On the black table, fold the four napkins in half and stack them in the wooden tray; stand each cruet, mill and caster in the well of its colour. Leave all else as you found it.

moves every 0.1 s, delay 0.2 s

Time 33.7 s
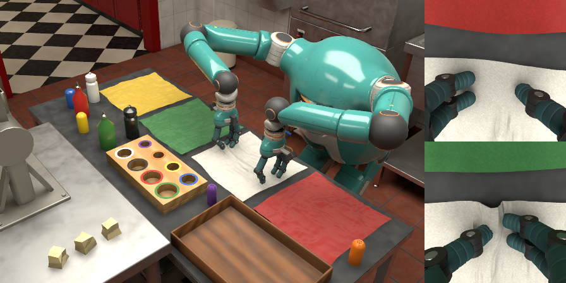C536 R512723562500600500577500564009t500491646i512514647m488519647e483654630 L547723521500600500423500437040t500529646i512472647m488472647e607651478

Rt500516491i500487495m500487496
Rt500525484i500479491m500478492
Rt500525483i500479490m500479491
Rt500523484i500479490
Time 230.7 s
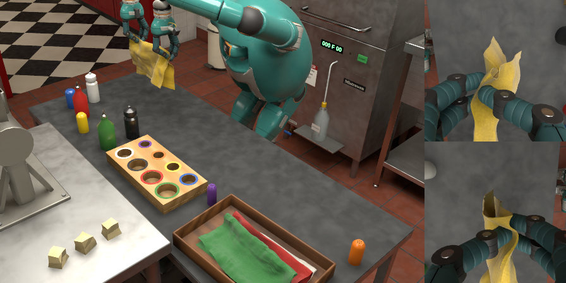C536 R427670654500600500577500564000t500508641i512519646m488523645e431635725 L460670616500600500423500436000t500492638i512483645m488484645e531634610

B507530501
B507531500
B507532500
B507533500
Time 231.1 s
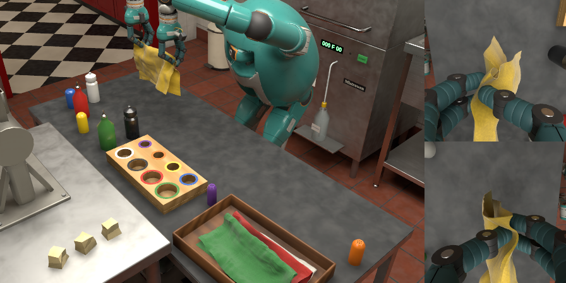C536 R433670643500600500577500564000t500508641i512519646m488523645e437635714 L466670605500600500423500436000t500492638i512483645m488484645e537634599

B507534501
B508535501
B508536500
B508537500
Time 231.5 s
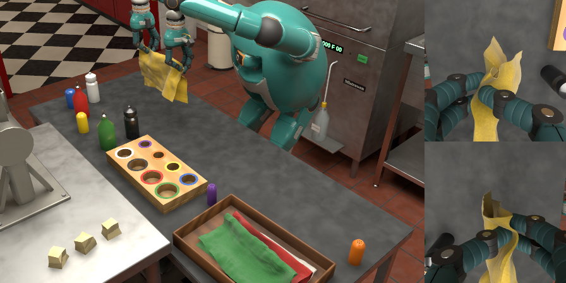C536 R440670630500600500577500564000t500508641i512519646m488523645e444635701 L473670592500600500423500436000t500492638i512483645m488484645e544634586

B508538501
B508539501
B509539500
B509539500
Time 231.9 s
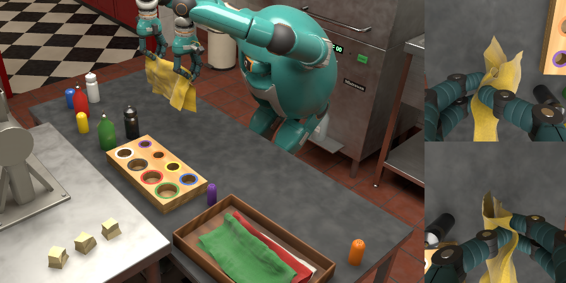C536 R448670616500600500577500564000t500508641i512519646m488523645e451635687 L481670577500600500423500436000t500492638i512483645m488484645e553634572

B509539501
B509540501
B509541500
B509541500
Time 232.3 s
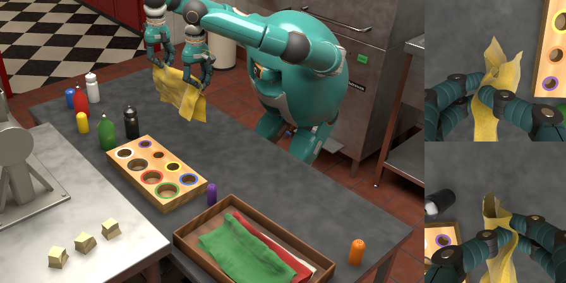C536 R457670600500600500577500564000t500508641i512519646m488523645e460635671 L490670562500600500423500436000t500492638i512483645m488484645e561634557

B509541501
B509542501
B509542500
B509541500
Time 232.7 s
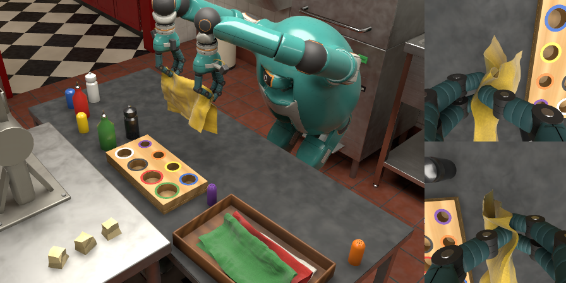C536 R466670584500600500576500564000t500508641i512519646m488523645e469635655 L499670546500600500424500436000t500492638i512483645m488484645e570634541

B509541501
B509542501
B509541501
B509541500
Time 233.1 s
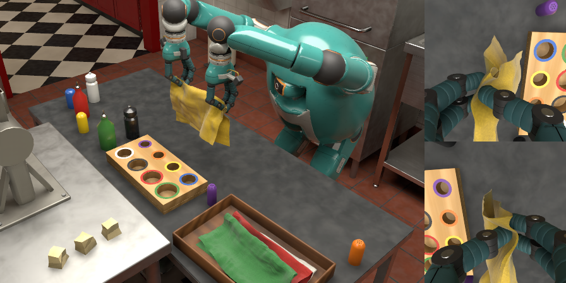C536 R475670568500600500576500565000t500508641i512519646m488523645e478635639 L508670530500600500424500435000t500492638i512483645m488484645e579634525

B509541500
B509540500
B509539501
B508539501
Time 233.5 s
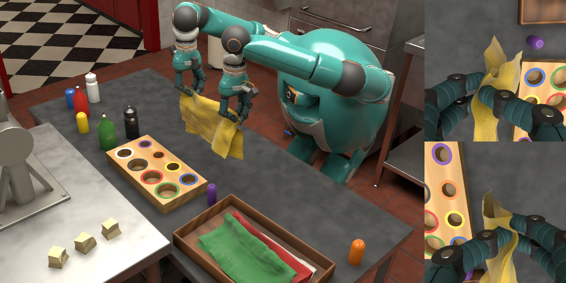C536 R484670552500600500576500565000t500508641i512519646m488523645e487635623 L517670514500600500424500435000t500492638i512483645m488484645e588634509

B508539501
B508538500
B508537500
B508537500
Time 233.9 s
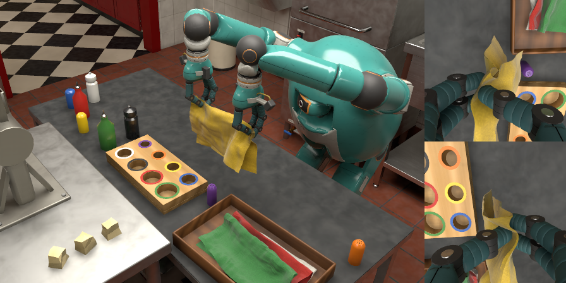C536 R493670537500600500576500565000t500508641i512519646m488523645e495635608 L526670498500600500424500435000t500492638i512483645m488484645e597634494

B508536501
B508535501
B508534501
B507533500
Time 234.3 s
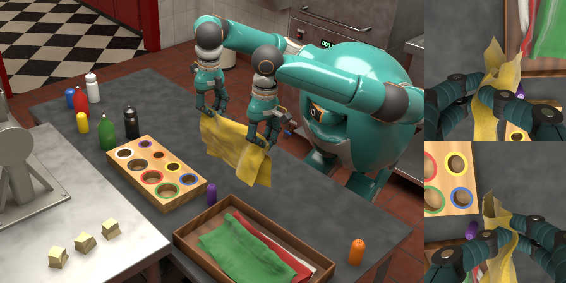C536 R501670522500600500576500565000t500508641i512519646m488523645e503635594 L534670484500600500424500435000t500492638i512483645m488484645e605634480

B507531500
B507530500
B506530501
B506529501
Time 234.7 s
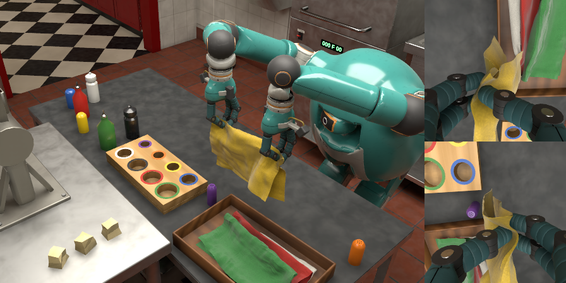C536 R508670509500600500576500565000t500508641i512519646m488523645e511635581 L541670471500600500424500435000t500492638i512483645m488484645e613634467

B506527500
B506526500
B505524500
B505523500
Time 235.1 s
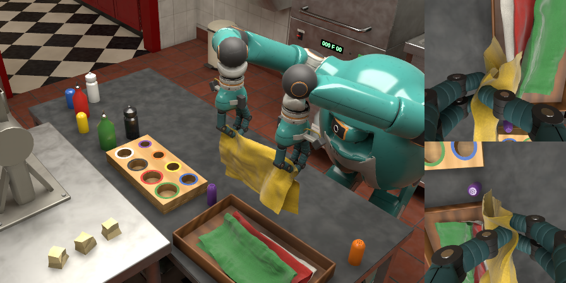C536 R515670498500600500576500565000t500508641i512519646m488523645e517635569 L548670460500600500424500435000t500492638i512483645m488484645e619634456

B505521500
B505520501
B504519501
B504517500
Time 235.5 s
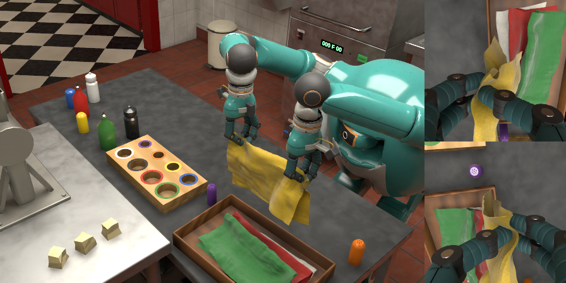C536 R520670489500600500576500565000t500508641i512519646m488523645e522635560 L553670451500600500424500435000t500492638i512483645m488484645e624634447

B503516500
B503514500
B503512500
B502510500
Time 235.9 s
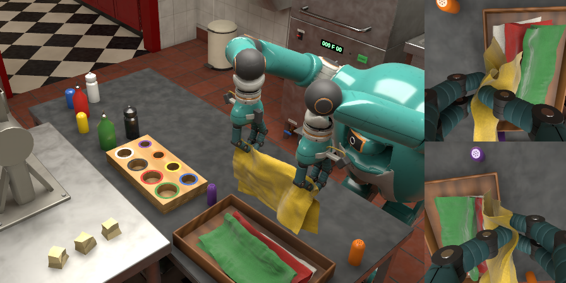C536 R523670482500600500576500565000t500508641i512519646m488523645e526635554 L557670444500600500424500435000t500492638i512483645m488484645e628634440

B502509500
B502508500
B501506500
B501504500
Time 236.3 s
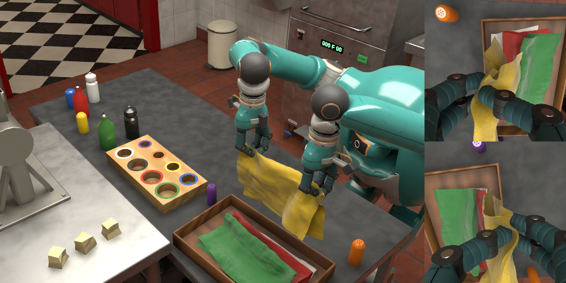C536 R526670478500600500576500565000t500508641i512519646m488523645e528635549 L559670440500600500424500435000t500492638i512483645m488484645e631634436

hold
hold
hold
hold
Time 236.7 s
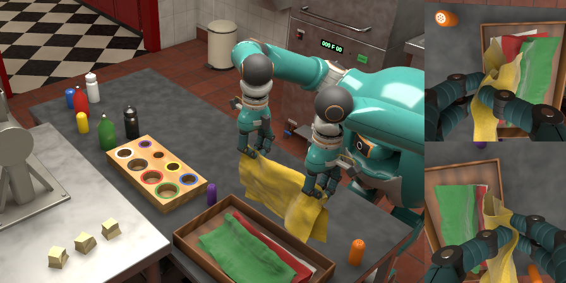C536 R527670476500600500576500565000t500508641i512519646m488523645e529635548 L560670438500600500424500435000t500492638i512483645m488484645e632634434

hold
hold
hold
R497500498 L497500498
R494500495499499501500 L494501495499499501500
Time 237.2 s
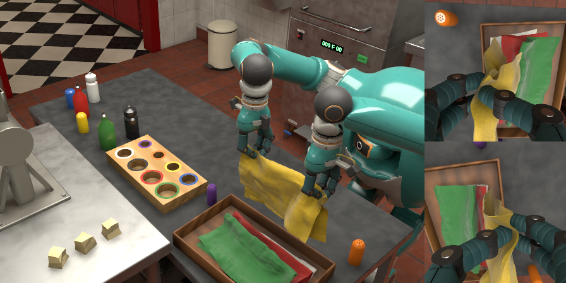C536 R527670476500600500576500565000t500508641i512519646m488523645e529635548 L560670438500600500424500435000t500492638i512483645m488484645e632634434

R490501491499499502500 L491502492
R488501490499499502500 L489502490499499501500
R487501489498499502500 L488503490499499501500
R487502489498499502500 L488503490499499502500
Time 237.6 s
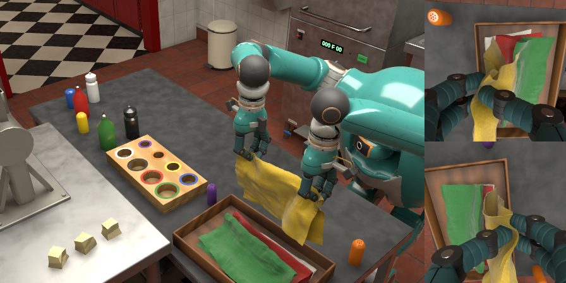C536 R524670474499600499575502566000t500508641i512519646m488523645e530635546 L557670436499600499425499434000t500492638i512483645m488484645e630634435

R487503490498499502500 L488504490499499502500
R488503490498499502500 L489505490498499502500
R488503490498499502500 L489505491498499502500
R488503490499499502500 L489505491
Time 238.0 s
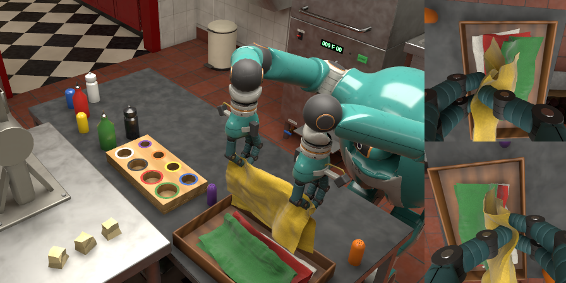C536 R518671469496600496574505567000t500508641i512519646m488523645e531636542 L552672431497600497426496433000t500492638i512483645m488484645e626635437

R489504490499498502500 L490506492499499501500
R489504491498498502500 L490507492499498501500
R489504491498499502500 L491507492498498502500
R490504492498499503500 L491507493498499502500
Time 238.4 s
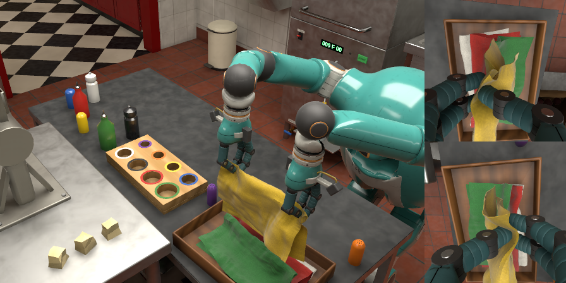C536 R513673465494600494572508569000t500508641i512519646m488523645e533637538 L548674428495600495427493432000t500492638i512483645m488484645e622637440

R491505492498499503500 L492507493499499502500
R491505492498499502500 L492508493499499502500
R490506492498499502500 L492508493498499502500
R490507492498500503500 L492509494498500502500
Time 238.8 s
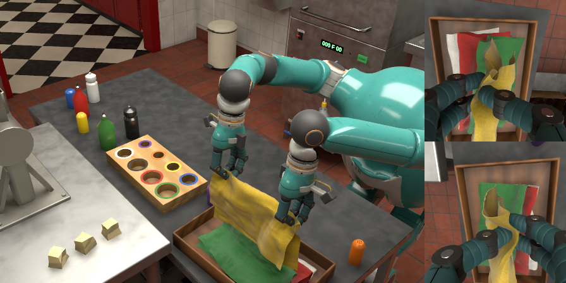C536 R509675461491599491571513569000t500508641i512519646m488523645e535639535 L544678424493600493429490430000t500492638i512483645m488484645e619639441

R491508492497500503500 L493510494498500502500
R491510491497500503500 L493511493498500502500
R490511492497500503500 L493513494498500502500
R491512492497500502500 L493514495498500502500
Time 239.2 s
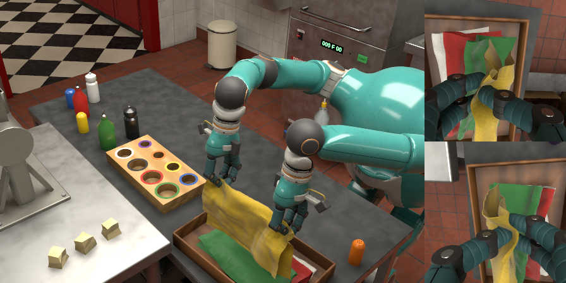C536 R505678458487598488570518569000t500508641i512518646m488523645e535641533 L541682422490599490429486431000t500492638i512483645m488484645e618641441

R492513493497500502500 L494514495498500502500
R494514495498500503500 L495514496498500502500
R496514497498500503500 L497514497498500502500
R499514499498500502500 L498514498498500502500
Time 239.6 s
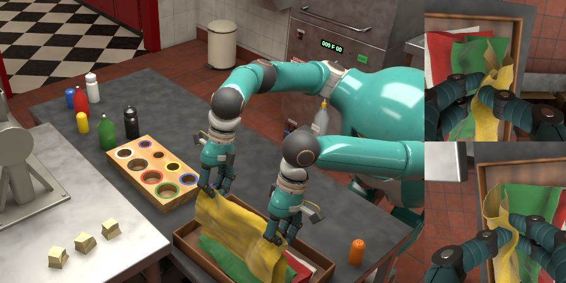C536 R501684454484597484569523568000t500508641i512518646m488523645e534644532 L538688419488598487430482431000t500492638i512483645m488484645e617644441

R501515501 L500514499
R502515502 L501514501500500501500
R503515503 L502514502
R504516504 L503514502
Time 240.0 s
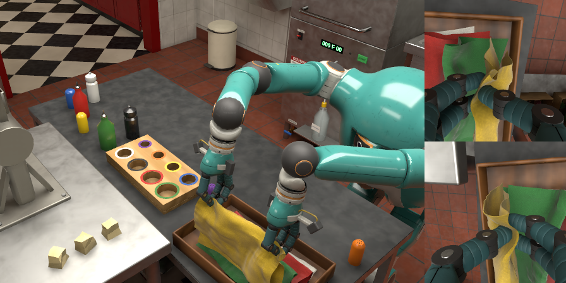C536 R501690454481597482569526568000t500508641i512518646m488523645e531647535 L537694419486598485430479432000t500492638i512483645m488484645e619647438

R504515504501500499500 L504513503501500499500
R504513504502500498500 L505511505502500498500
R504511504502500498500 L505509505502500498500
R503508503501500498500 L504507504
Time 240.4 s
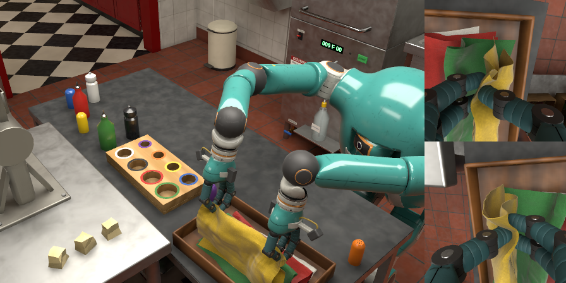C536 R502696455482597483569525568000t500508641i512518646m488523645e528649538 L539700420486598486430480431000t500492638i512483645m488484645e621649435

R502504502
L501501501
R500500500
hold
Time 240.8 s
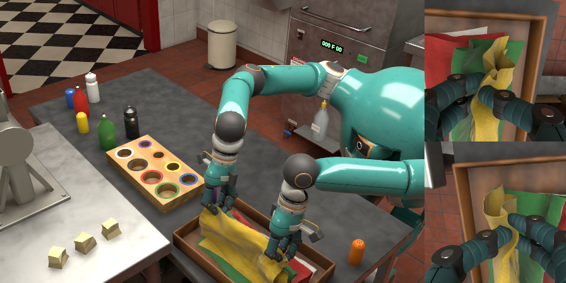C536 R503699457484597484570523568000t500508641i512519646m488523645e527651539 L540702421487598487430482431000t500492638i512483645m488484645e622650434

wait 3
R499502499 L501501501501500499500
R498505498 L502502502
R498508498 L503504503501500499500
R499509499501500500500 L504504503501500499500
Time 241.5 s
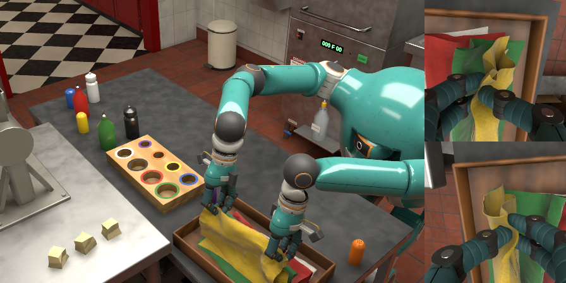C536 R503699456484597484570523568000t500508641i512518646m488523645e528651539 L540702422488599488430483431000t500492638i512483645m488484645e622650434

R501508502502500498500 L505504504502500498500
R503507504503500497500 L505503505502500498500
R506506506503500497500 L505503505502500498500
R508506507503500497500 L506503505502500498500
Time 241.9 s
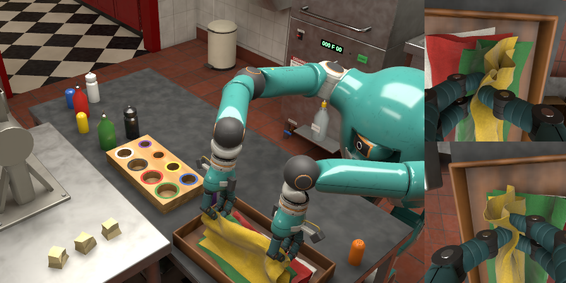C536 R503703456485598485570521569000t500508641i512519646m488523645e528652537 L542704423490599490429486431000t500492638i512483645m488484645e623651433

R508505508503500497500 L506504505502500498500
R507505508503500496500 L505504505502500498500
R507506507504500496500 L505504504503500497500
R507506507505500496500 L505504504503500497500
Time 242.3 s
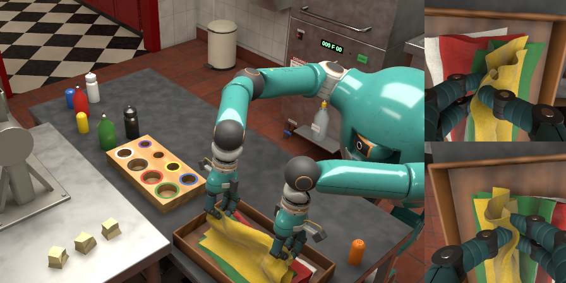C536 R506705459490599490571515569000t500508641i512519646m488523645e527653538 L544705426493599493429490430000t500492638i512483645m488484645e623651432

R507506506505500496500 L504505504503500497500
R506505506504500495500 L504505504503500497500
R505504505503500496500 L504504503503500497500
R503503504503500497500 L502503502502500498500
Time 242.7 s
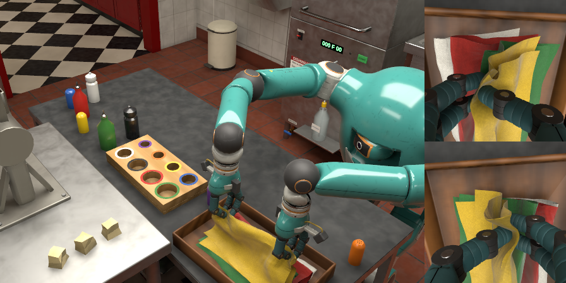C536 R509708462496600496571506570000t500508641i512519646m488523645e527655538 L546707428497600497429495430000t500492638i512483645m488484645e623652432

L501501501501500499500
hold
R500500500
L500500500
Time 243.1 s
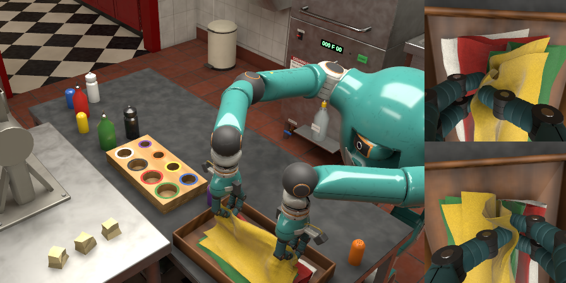C536 R511709464500600500571500570000t500508641i512519646m488523645e527656537 L547708429500600500429500430000t500492638i512483645m488484645e622653432

R500499500
R499497499499500501500 L499499499
R498495498498500502500 L498497498499500501500
R496492497498500502500 L497494497498500502500
R495489496497500503500 L496493496498500502500
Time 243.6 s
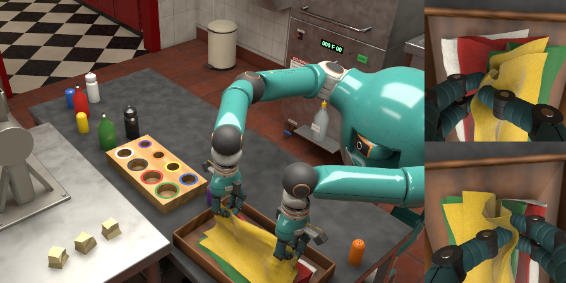C536 R511708464499600499571501570000t500508641i512519646m488523645e527655537 L547708428500600500429500430000t500492638i512483645m488484645e622653433

R495489495497500503500 L496493495498500502500
R495490494497500503500 L496493496498500502500
R495490493497500504500 L496494495498500503500
R495489493497500504500 L496494494498500503500
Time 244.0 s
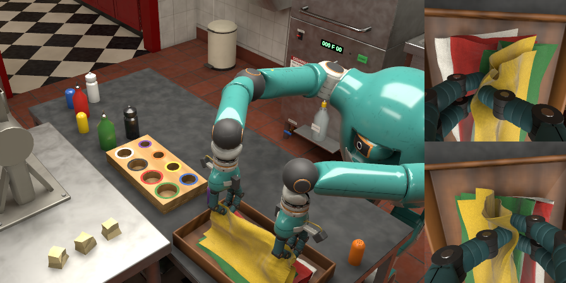C536 R509704462495600495571507570000t500508641i512519646m488523645e528653537 L545705427497600497429495430000t500492638i512483645m488484645e622652433

R495490493497500503500 L497494494498500502500
R495490492496500503500 L497494494498500502500
R495490491496499504500 L496494493497500502500
R495490491497500504500 L497493493497500502500
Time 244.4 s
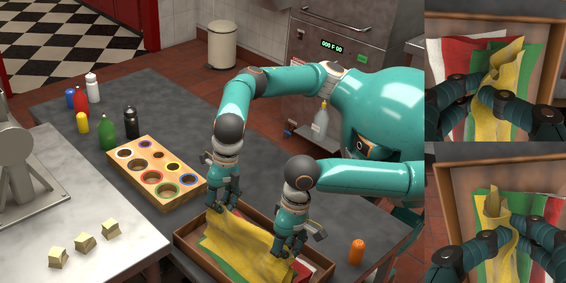C536 R506700458490599491571513569000t500508641i512519646m488523645e529651536 L544703424493600494429491430000t500492638i512483645m488484645e622651433

R495491491497500503500 L497494493498500502500
R495493490497500503500 L497495492498500503500
R495495490497500503500 L497496493498500503500
R495497490497500503500 L498497493498500502500
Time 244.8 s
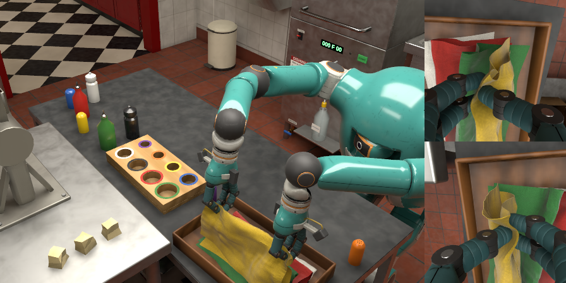C536 R504695454486598486570520569000t500508641i512519646m488523645e530650535 L542700421490599490430486430000t500492638i512483645m488484645e622650434

R495499489497500503500 L499498492498500502500
R496501488498500502500 L500498491498500502500
R497501489499500502500 L501499492498500502500
R498501492 L502499494
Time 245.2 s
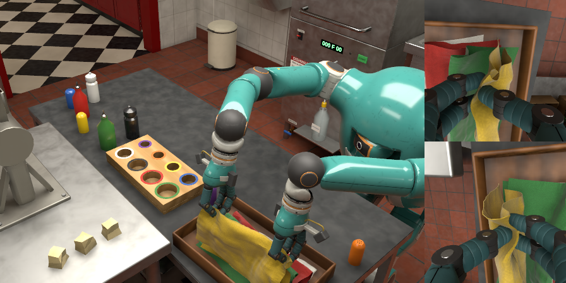C536 R502694450482597482569526568000t500508641i512518646m488523645e532650532 L541699418487598487430481431000t500492638i512483645m488484645e623649433

R498501496499500501500
hold
R499500501
hold
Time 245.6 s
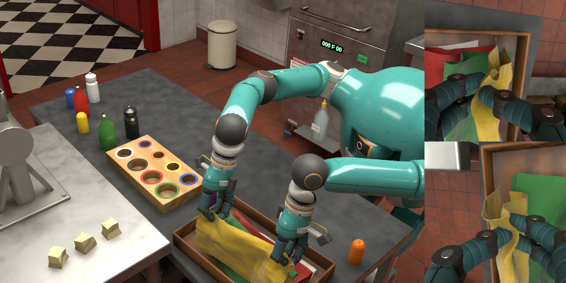C536 R501695447480596480568528568000t500508641i512518646m488523645e535650529 L542698416486598485430479431000t500492638i512483645m488484645e625649432

hold
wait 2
L500501500
R500502501 L500502501
R501505501 L500504501
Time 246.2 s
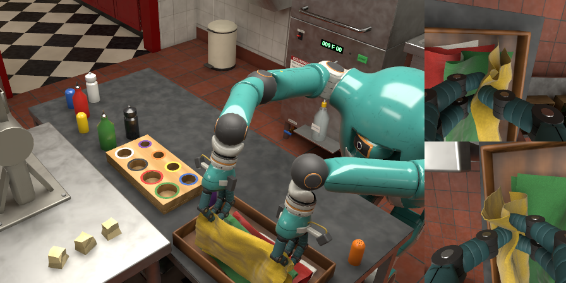C536 R501695447480596480568528567000t500508641i512518646m488523645e535650529 L542698416486598485430480431000t500492638i512483645m488484645e625649432

R502508502501500499500 L500505502
R503510504 L500506503501500499500
R504510504501500499500 L501506504
R504509505501500499500 L501506505502500499500
